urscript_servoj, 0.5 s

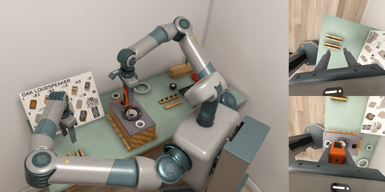R joints 126 17 -101 108 -57 82 17, 478 -4 1098, 0 0 -100, 92 -38 0, 42. L joints 112 49 -107 102 -76 87 -37, 600 305 987, 0 0 -100, 100 5 0, 56. Torso joints 634. Base. Camera -169 681 1990, 46 -58 -68, -77 -64 2
servoj([2.2005, 0.3018, -1.7591, 1.8769, -0.9928, 1.4233, 0.2913]) # right
rq_move(172) # right
servoj([1.9616, 0.8565, -1.8683, 1.7790, -1.3287, 1.5181, -0.6421]) # left
rq_move(143) # left
set_torso([0.634])
set_base([0.000, 0.000, 0.0000])

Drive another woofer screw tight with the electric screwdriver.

servoj([2.1888, 0.3031, -1.7654, 1.8854, -1.0061, 1.4122, 0.2960]) # right
rq_move(192) # right
servoj([1.9599, 0.8547, -1.8686, 1.7745, -1.3284, 1.5179, -0.6448]) # left
set_base([0.000, 0.000, 0.0003])
